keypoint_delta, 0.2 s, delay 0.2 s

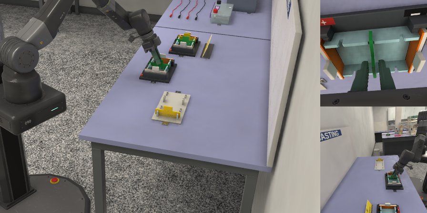R 27 882 1878, 43 90 -10, 24 -1 97, 17. Base. Camera 945, 2 52 85, 100 -4 0

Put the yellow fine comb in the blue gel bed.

R500497500 B500500500
